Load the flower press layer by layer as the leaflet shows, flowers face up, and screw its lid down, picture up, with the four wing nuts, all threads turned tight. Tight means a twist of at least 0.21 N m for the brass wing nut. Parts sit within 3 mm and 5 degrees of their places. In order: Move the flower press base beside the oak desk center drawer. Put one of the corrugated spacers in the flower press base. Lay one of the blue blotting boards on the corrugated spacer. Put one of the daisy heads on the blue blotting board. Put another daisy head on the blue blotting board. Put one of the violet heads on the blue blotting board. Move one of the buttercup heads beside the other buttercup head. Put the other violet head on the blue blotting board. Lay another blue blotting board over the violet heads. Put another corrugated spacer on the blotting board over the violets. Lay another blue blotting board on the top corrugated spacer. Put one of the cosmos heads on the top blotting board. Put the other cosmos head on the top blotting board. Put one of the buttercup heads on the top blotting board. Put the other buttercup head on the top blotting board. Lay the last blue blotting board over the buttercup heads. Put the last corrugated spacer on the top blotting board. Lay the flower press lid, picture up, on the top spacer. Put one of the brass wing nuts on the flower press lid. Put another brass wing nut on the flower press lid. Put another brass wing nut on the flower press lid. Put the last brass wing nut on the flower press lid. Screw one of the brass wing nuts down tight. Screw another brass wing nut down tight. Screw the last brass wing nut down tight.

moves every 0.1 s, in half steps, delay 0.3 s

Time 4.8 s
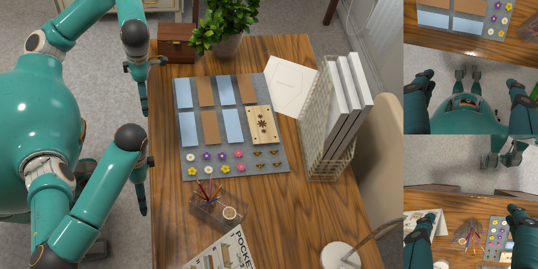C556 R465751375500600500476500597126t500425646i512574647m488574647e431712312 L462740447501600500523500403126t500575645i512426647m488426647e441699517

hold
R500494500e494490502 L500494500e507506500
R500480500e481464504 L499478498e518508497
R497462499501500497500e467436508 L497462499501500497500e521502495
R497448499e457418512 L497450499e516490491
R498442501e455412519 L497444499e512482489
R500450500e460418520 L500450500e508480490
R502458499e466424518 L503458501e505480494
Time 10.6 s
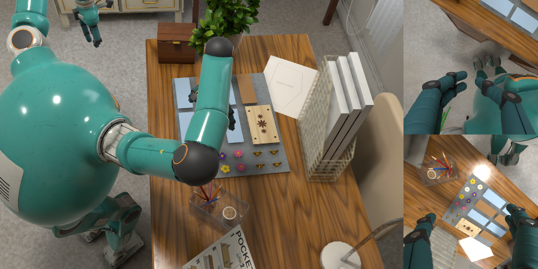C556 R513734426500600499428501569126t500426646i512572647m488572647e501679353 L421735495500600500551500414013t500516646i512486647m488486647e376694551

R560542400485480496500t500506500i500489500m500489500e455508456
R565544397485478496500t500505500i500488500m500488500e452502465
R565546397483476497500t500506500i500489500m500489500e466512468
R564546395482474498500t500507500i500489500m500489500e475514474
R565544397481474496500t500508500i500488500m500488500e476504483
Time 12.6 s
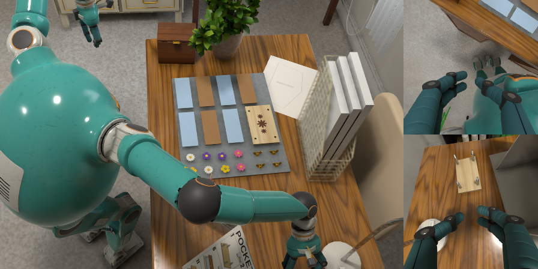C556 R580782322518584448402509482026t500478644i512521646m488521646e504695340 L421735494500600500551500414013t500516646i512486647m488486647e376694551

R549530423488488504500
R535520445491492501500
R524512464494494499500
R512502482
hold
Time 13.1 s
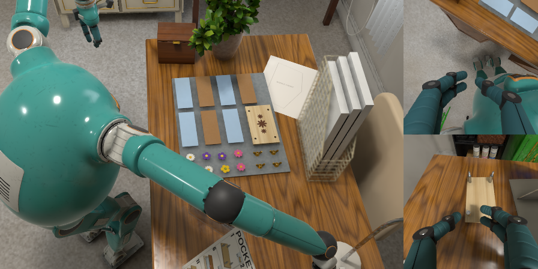C556 R595792299521578441405500468034t500474646i512525647m488525647e518708345 L421735494500600500551500414013t500516646i512486647m488486647e376694551

hold
hold
R499500498498500501500
hold
R500500500500500500500
hold
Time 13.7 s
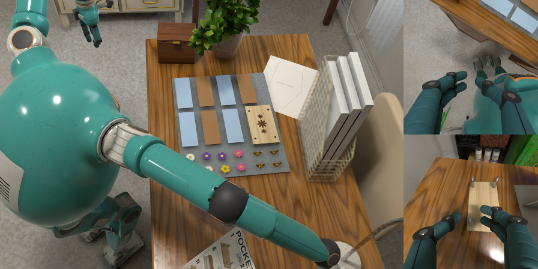C556 R597793295522577440406500466034t500474646i512525646m488525647e520711347 L421735494500600500551500414013t500516646i512486647m488486647e376694551

hold
R502512503t500501500m500499500
R503528508500502500500t500504499i500497500m500496499
R503544508t500502500i500498500m500498500
R503552505t500505499i500496499m500496499
R501550502t500499500i500499500m500501500
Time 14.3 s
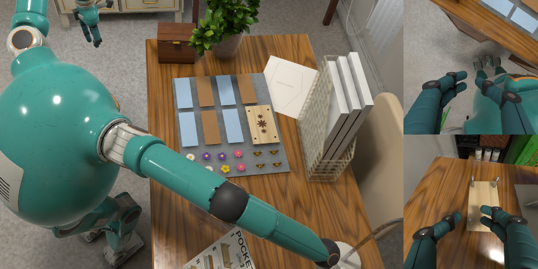C556 R597795296522577440406500466033t500474646i512525646m488524647e521712347 L421735494500600500551500414013t500516646i512486647m488486647e376694551

R500540500t500499500m500501500
R500526500
R500516500
R500506500
hold
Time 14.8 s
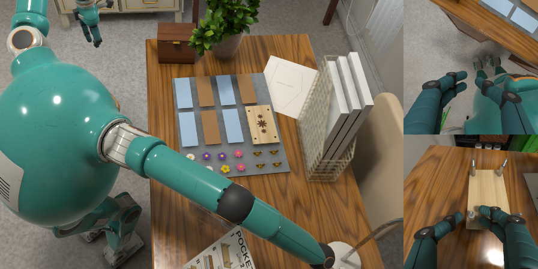C556 R597807297521577439406500467029t500476645i512523646m488522646e525719349 L421735494500600500551500414013t500516646i512486647m488486647e376694551

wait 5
Rt500504500i500495500m500495500
hold
Rt500504500i500495500m500495500
Rt500504500i500495500m500495500
Rt500504500i500495500m500495500
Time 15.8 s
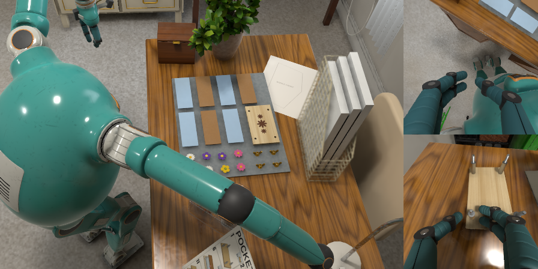C556 R597808297521577439406500467027t500477645i512522646m488522646e525721350 L421735494500600500551500414013t500516646i512486647m488486647e376694551

Rt500504500i500495500m500495500
Rt500504500i500495500m500495500
Rt500504500i500495500m500495500
Rt500504500i500495500m500495500
Rt500504500i500500499m500495500
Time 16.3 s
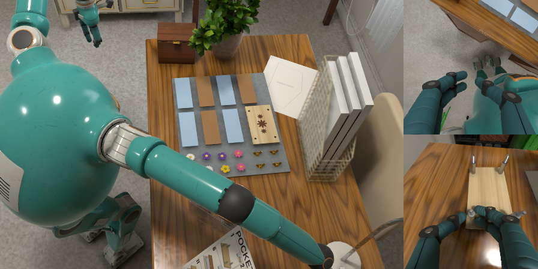C556 R597808297521577439406500467013t500484645i512514647m488514647e525721350 L421735494500600500551500414013t500516646i512486647m488486647e376694551

Rt500499500i500499500m500499500
Rt500512495i500489496m500491496
Rt500523487i500479490m500482490
Rt500523487
Rt500523487i500481491m500481491
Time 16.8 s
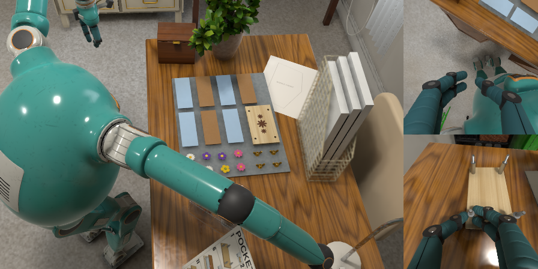C556 R597808297521577439406500467006t500487646i512511647m488509647e525721350 L421735494500600500551500414013t500516646i512486647m488486647e376694551

Rt500524487i500480490m500480490
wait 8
R500496500
R500488500
R500474500
R499458498
R497442509
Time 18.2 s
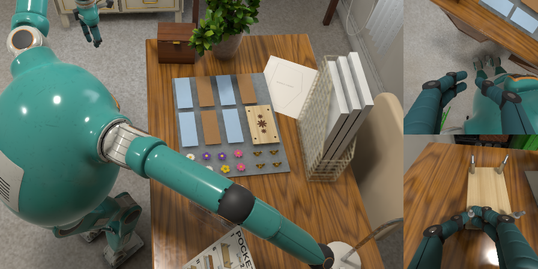C556 R597808297521577439406500467001t500490644i512509646m488508646e525721350 L421735494500600500551500414013t500516646i512486647m488486647e376694551

R493428529t500522487i500476487m500479489
R486438561t500525485i500474485m500476487
R480464594t500527482i500471483m500474485
R477488615e480480489
R476498624500498500500
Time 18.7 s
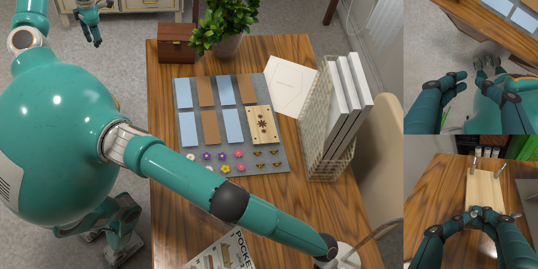C556 R596794301522577440406500467000t500492643i512510647m488508646e521712347 L421735494500600500551500414013t500516646i512486647m488486647e376694551

R476502624t500526484
R473502623
R474502625499498503500
R474502625
R474502625
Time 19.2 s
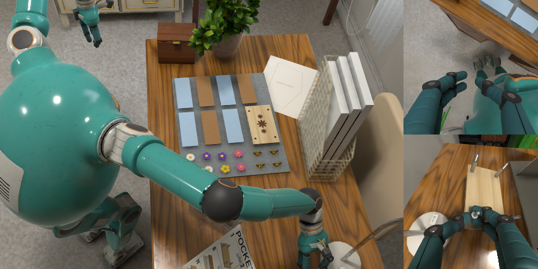C556 R589791333523577440406501465000t500493643i512509647m488508646e516706345 L421735494500600500551500414013t500516646i512486647m488486647e376694551

R475502622
R473502623500498500500
R473500626
R476500624
R474502625498498501500e544540564
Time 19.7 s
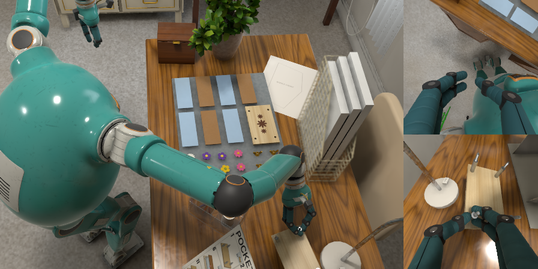C556 R582791366523577440407500464000t500493643i512509647m488508646e523711350 L421735494500600500551500414013t500516646i512486647m488486647e376694551

R476502614t500525485i500471482m500473484e539534568
R481498599e532528563
R482500576
R489500551
R495502528
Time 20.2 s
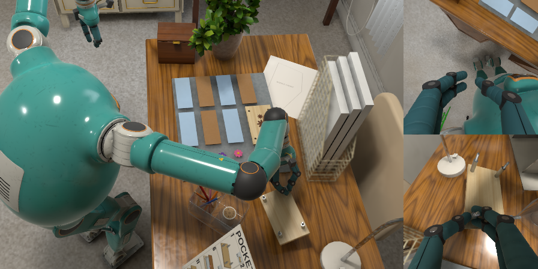C556 R576791398525577441408501462000t500493643i512509647m488508646e534721365 L421735494500600500551500414013t500516646i512486647m488486647e376694551

R498500511
hold
hold
hold
hold
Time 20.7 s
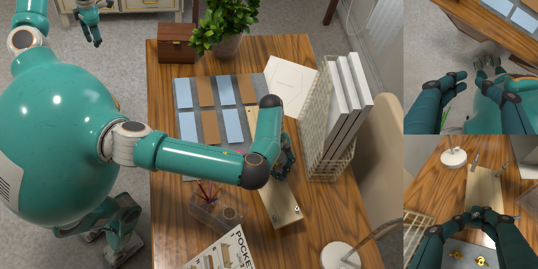C556 R573791408525577441407500462000t500493643i512509647m488508646e537725373 L421735494500600500551500414013t500516646i512486647m488486647e376694551

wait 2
R501512502497500509500
R504526502495500521500
R505540504494500533500
R508548504495500538500t500524486i500471482
R505548504494500531500
R503540501498500518500
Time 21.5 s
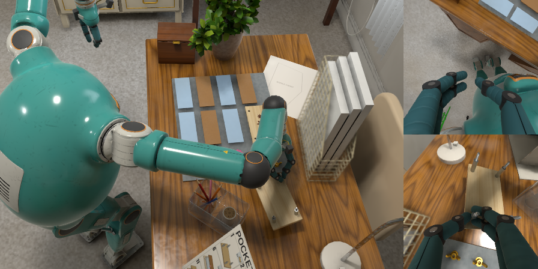C556 R574794408517577439408490462000t500493643i512509647m488508646e538727376 L421735494500600500551500414013t500516646i512486647m488486647e376694551

R500526500
R500514500498500501500
R500510500
R500510500
hold
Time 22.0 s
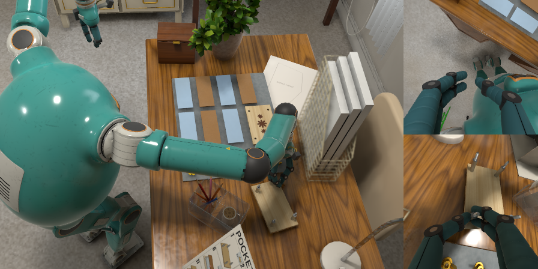C556 R574805408501578437412471463000t500492643i512509647m488508646e540734383 L421735494500600500551500414013t500516646i512486647m488486647e376694551

hold
Ri500470481
hold
hold
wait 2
R500500500
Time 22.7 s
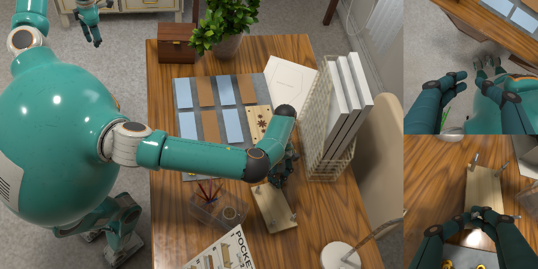C556 R574807408501578437412471463000t500492643i512509647m488508646e540735383 L421735494500600500551500414013t500516646i512486647m488486647e376694551

R500502500
R500504500
R500504500
R500506500t500523487m500472483
R500498500
hold
R500500500
hold
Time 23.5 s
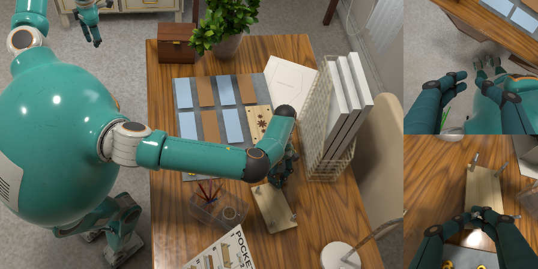C556 R574807408501578437412472463000t500492643i512509647m488508646e540735383 L421735494500600500551500414013t500516646i512486647m488486647e376694551

hold
hold
Rt500513494i500482491m500484492
Rt500501499i500498499m500498499
Rt500499500i500501500m500501500
Rt500498500i500502499m500503500
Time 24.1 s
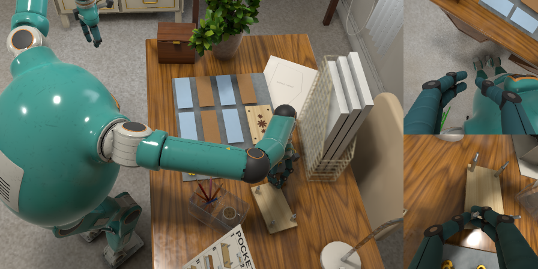C556 R574807408501578437412472463000t500492643i512509647m488508646e540735383 L421735494500600500551500414013t500516646i512486647m488486647e376694551

Rt500497500i500502499m500504500
Rt500492501i500508499m500509500
Rt500480501i500518499m500519500
Rt500475502i500526499m500524500
Rt500476501i500524500m500524500
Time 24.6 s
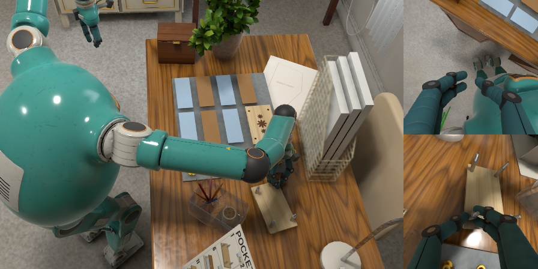C556 R574807408501577437412471463007t500488643i512513647m488512646e540735383 L421735494500600500551500414013t500516646i512486647m488486647e376694551

Rt500486500i500514500m500515500
Rt500493500
hold
hold
hold
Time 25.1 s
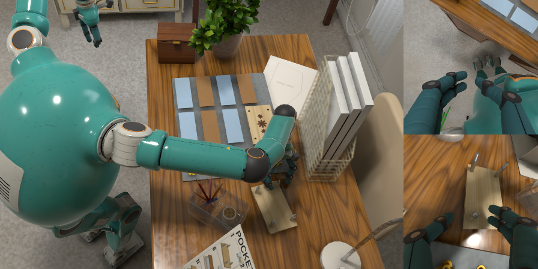C556 R574807408501577437412471463064t500459645i512541646m488540646e540735384 L421735494500600500551500414013t500516646i512486647m488486647e376694551

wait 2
R500496500
R500484500
R500464500
R500440500
R498432521504502499500
R494444565515506497500e504470527
R493468602521508495500e507472556
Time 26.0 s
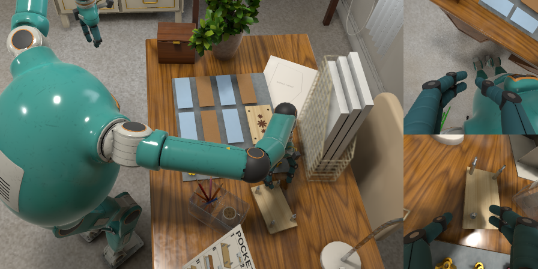C556 R574804408501577437412471463066t500458646i512541646m488541646e540734383 L421735494500600500551500414013t500516646i512486647m488486647e376694551

R495484623527512493500e505482564
R494496628532514493500e504500563
R492500629536516492500
R493500627536518492500
R493498627537518494500
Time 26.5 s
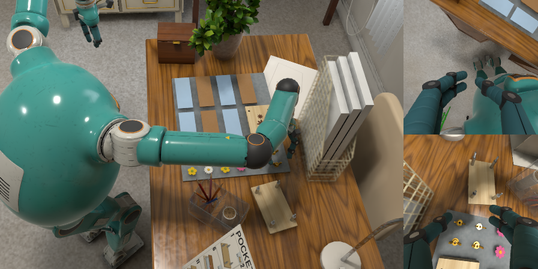C556 R573791428501586449409480465066t500458646i512541646m488541646e541727391 L421735495500600500551500414013t500516646i512486647m488486647e376694551

R493500627535516495500
R492502629534516496500
R492502622530516498500
R493502607526512499500
R496500586519508499500
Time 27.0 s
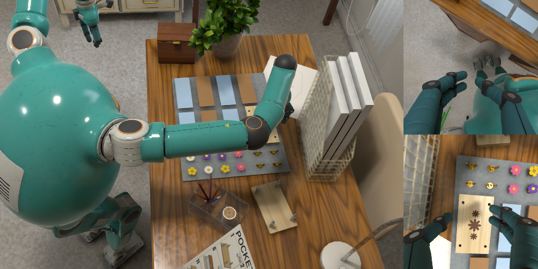C556 R571791463500598479403495476066t500458646i512541646m488541646e541729407 L421735494500600500551500414013t500516646i512486647m488486647e376694551

R497500558512506499500
R498500533
R499500513
R499500503502500499500
hold
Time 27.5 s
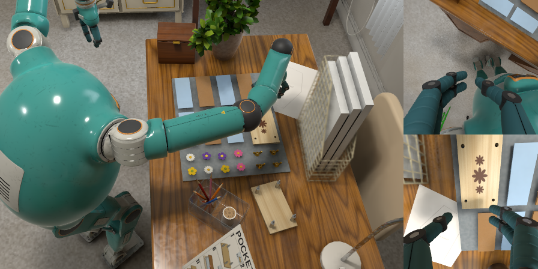C556 R569791489499600499401499486066t500458646i512541646m488541646e537732423 L421735494500600500551500414013t500516646i512486647m488486647e376694551

hold
B500501500
B501506500
B503514499
B505522498
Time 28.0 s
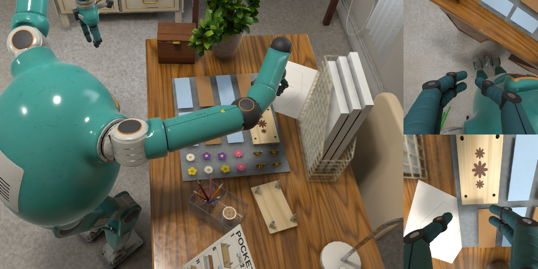C556 R569791491500600500401500486066t500458646i512541646m488541646e537732424 L421735494500600500551500414013t500516646i512486647m488486647e376694551

B506527498
R499500503 B506531498
B506533498
B506532497
B506529497
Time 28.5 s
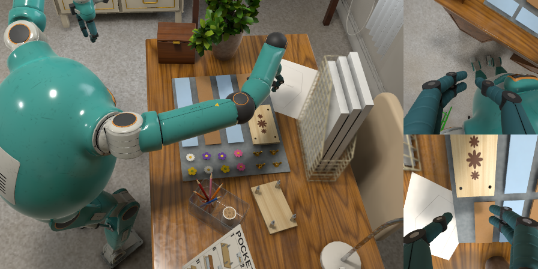C556 R564791498500600500401500486066t500458646i512541646m488541646e532732430 L417735501500600500551500414013t500516646i512486647m488486647e372694559

B505525498
B504519499
B502511499
B501504500
hold
